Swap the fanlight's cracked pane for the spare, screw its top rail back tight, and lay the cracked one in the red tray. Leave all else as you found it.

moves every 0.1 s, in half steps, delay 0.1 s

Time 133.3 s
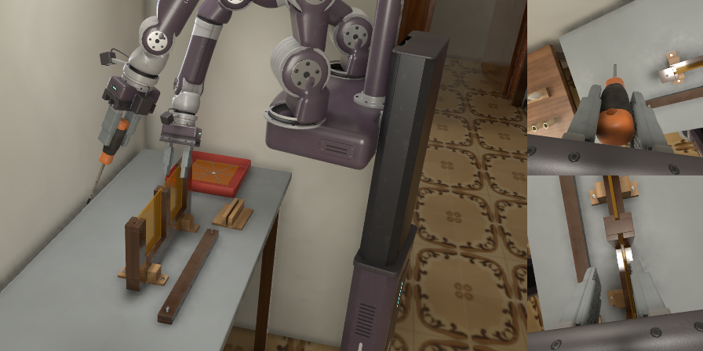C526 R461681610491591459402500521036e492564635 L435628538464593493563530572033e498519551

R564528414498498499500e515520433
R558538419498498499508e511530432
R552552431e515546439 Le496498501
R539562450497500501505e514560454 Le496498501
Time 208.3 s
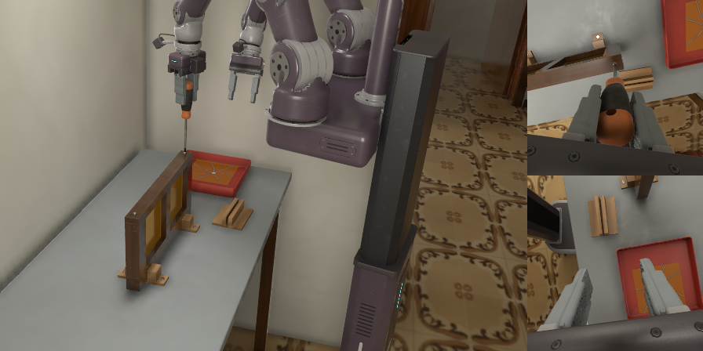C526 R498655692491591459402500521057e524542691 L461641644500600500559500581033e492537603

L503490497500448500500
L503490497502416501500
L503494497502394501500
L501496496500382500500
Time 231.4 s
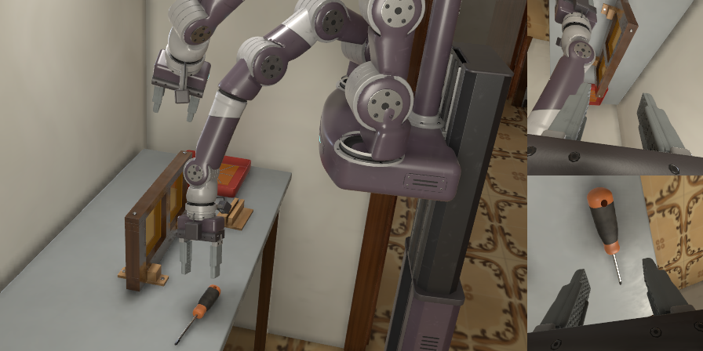C526 R482701541505595468592483464065e508584576 L466608537483587546402479502055e530515513

R502470501
R502486501
hold
hold
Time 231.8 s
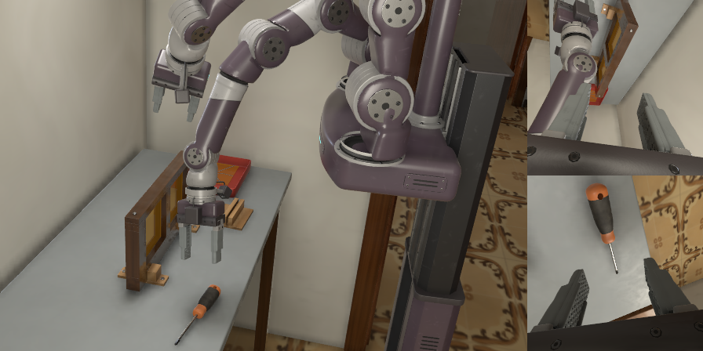C526 R482696541506595468591482464065e509581576 L466608537483587546402479502055e530515513

hold
hold
hold
R503498503
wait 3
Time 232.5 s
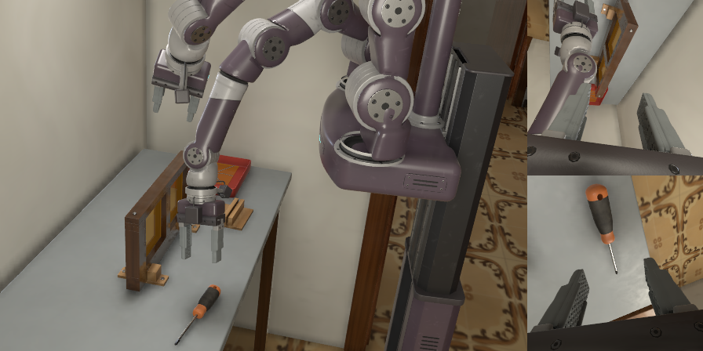C526 R482696541506595468591482464065e509581576 L466608537483587546402479502055e530515513

hold
hold
hold
hold
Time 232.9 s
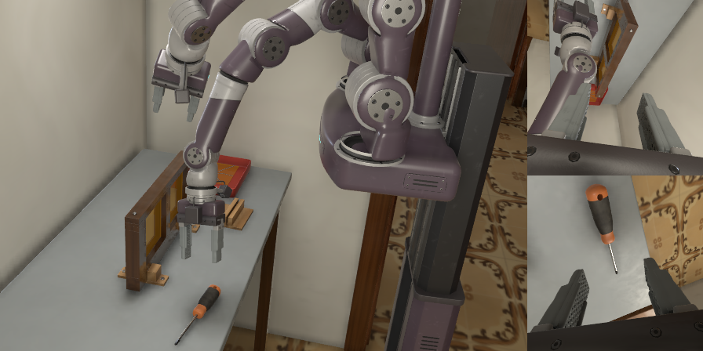C526 R482696541506595468591482464065e509581576 L466608537483587546402479502055e530515513

hold
hold
hold
hold
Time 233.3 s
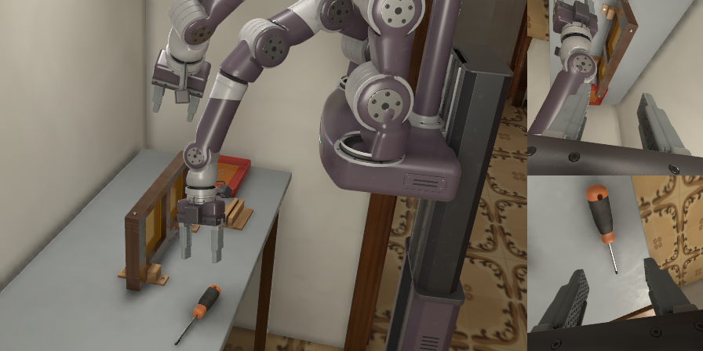C526 R482696541506595468591482464065e509581576 L466608537483587546402479502055e530515513

done
